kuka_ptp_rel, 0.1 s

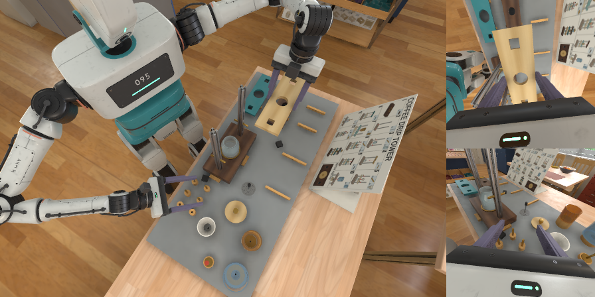R joints 60 65 -91 121 90 -14 -26, 424 -70 134, 34 80 -49, 91 -41 -4, 90. L joints 117 66 -94 100 -68 100 -32, 428 321 341, 4 -18 -98, 94 35 -3, 79. Torso joints 388. Base. Camera 668 -91 970, -34 23 -91, 64 77 -5

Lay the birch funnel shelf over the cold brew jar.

R: PTP_REL {A1 -3.82, A2 -0.62, A3 3.07, A4 -1.72, A5 5.63, A6 -0.08, A7 -7.83}
L: PTP_REL {A1 1.62, A2 -2.12, A3 0.58, A4 0.52, A5 1.88, A6 0.50, A7 3.20}
L: GRIP(69.5)
SET_torso({t1 1.3})
